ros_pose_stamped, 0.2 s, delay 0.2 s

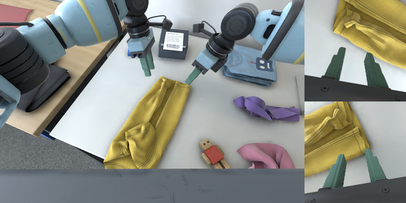R 539 -139 853, -2 33 -94, 77 -60 -22, 35. L 572 9 860, -28 -22 -93, -94 26 22, 35. Base. Head 0 58. Camera 197 0 1252, 52 0 -85, 0 -100 0
right_pose: {position: {x: 0.5394, y: -0.1392, z: 0.8532}, orientation: {x: -0.892, y: -0.420, z: -0.063, w: 0.155}}
right_gripper: {position: 0.0346}
left_pose: {position: {x: 0.5721, y: 0.0093, z: 0.8604}, orientation: {x: 0.607, y: -0.774, z: 0.000, w: 0.180}}
left_gripper: {position: 0.0351}
base: {forward: 0.0000, left: 0.0000, turn_left: 0.000}
head: {pan: -0.002, tilt: 1.020}

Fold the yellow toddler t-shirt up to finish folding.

right_pose: {position: {x: 0.5453, y: -0.1345, z: 0.8396}, orientation: {x: -0.840, y: -0.508, z: -0.080, w: 0.176}}
left_pose: {position: {x: 0.5839, y: -0.0252, z: 0.8417}, orientation: {x: 0.539, y: -0.819, z: 0.003, w: 0.196}}
base: {forward: -0.0001, left: 0.0002, turn_left: 0.000}
